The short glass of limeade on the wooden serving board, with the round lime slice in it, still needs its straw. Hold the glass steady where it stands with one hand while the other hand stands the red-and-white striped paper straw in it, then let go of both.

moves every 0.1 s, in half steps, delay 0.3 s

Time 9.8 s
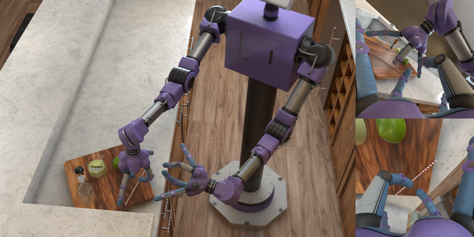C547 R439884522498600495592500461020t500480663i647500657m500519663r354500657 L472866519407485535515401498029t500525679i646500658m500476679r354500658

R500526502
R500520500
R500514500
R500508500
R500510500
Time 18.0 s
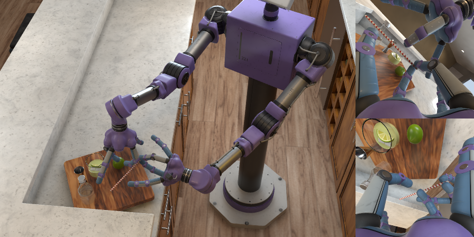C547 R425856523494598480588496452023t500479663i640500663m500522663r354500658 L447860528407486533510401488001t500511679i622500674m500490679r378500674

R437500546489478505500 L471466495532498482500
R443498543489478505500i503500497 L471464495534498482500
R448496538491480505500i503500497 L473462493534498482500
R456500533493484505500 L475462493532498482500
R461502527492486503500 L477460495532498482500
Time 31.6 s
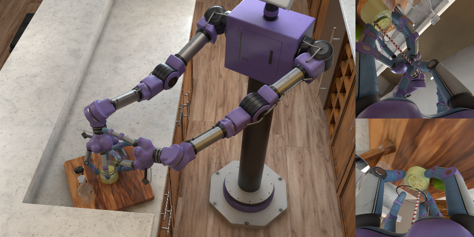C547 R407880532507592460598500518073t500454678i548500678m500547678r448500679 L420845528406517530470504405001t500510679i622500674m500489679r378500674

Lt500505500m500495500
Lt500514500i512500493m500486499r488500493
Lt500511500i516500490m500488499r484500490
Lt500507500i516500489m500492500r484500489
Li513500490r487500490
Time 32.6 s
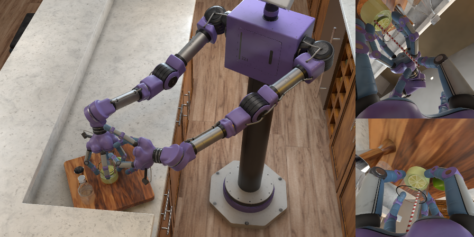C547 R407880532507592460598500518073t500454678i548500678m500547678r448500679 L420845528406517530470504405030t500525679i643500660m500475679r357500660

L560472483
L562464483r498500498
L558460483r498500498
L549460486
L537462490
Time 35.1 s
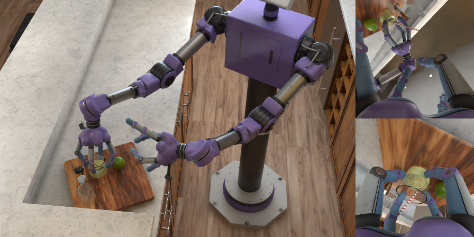C547 R394880540497591459600499492073t500454678i548500678m500547678r448500679 L444829521406517530471504405030t500525679i646500658m500475679r356500660

Rt500506498i490500497m500490497r512500497
Rt500497500i500500499m500500499r503500499
Rt500487500i511500500m500511500r493500500
Rt500484500i514500500m500515500r490500500
Ri513500501m500514501r489500500
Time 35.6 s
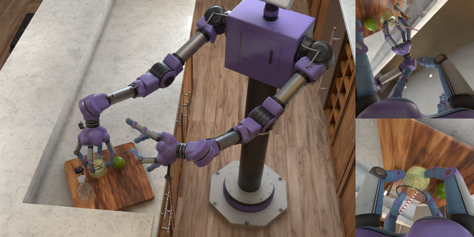C547 R394880541497591459600500492073t500454678i548500678m500547678r448500679 L444829521406517530471504405030t500525679i646500658m500475679r356500660

R500500500m500507500r494500500
Ri503500500r498500500
hold
R500496500
R498488502
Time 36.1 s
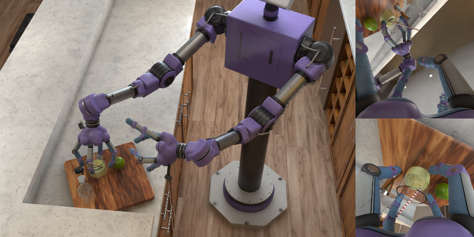C547 R393880541497591459600500492105t500438678i562500679m500563679r437500679 L444829521406517530471504405030t500525679i646500658m500475679r356500660

R496474504
R495464509
R491452513
R490444519500502500500
R489434525
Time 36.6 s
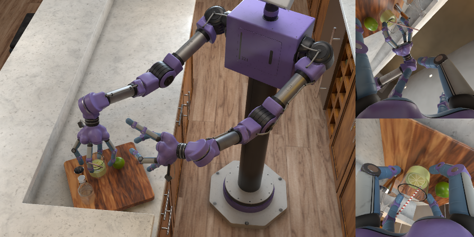C547 R393877541497591459600500492106t500438678i563500679m500563678r437500679 L444829521406517530471504405030t500525679i646500658m500475679r356500660

R490432531
R488434534
R490442533
R491454527
R492468521
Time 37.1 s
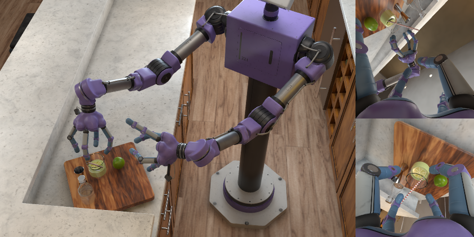C547 R391861547496591459600500491106t500438678i563500679m500563678r437500679 L444829521406517530470504405030t500525679i646500658m500475679r356500660

R494480515
R497490506
hold
hold
hold
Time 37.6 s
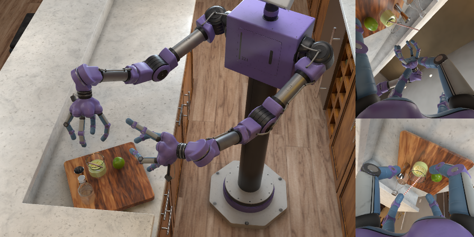C547 R388850554496591459600500491106t500438678i563500679m500563678r437500679 L444829521406517530471504405030t500525679i646500658m500475679r356500660

hold
hold
hold
hold
hold
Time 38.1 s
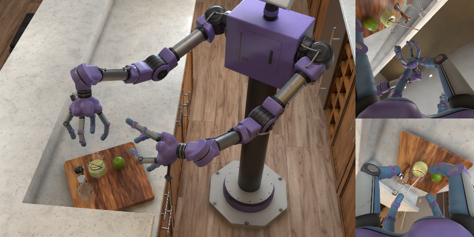C547 R388850554497591459600500491106t500438678i563500679m500563678r437500679 L444829521406517530471504405030t500525679i646500658m500475679r356500660

hold
hold
hold
hold
hold
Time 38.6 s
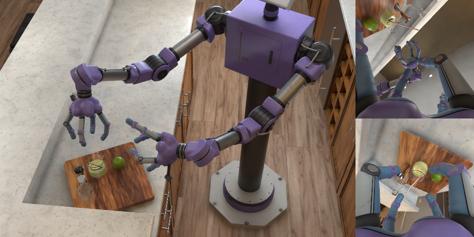C547 R388850554497591459600500491106t500438678i563500679m500563678r437500679 L444829521406517530471504405030t500525679i646500658m500475679r356500660

done
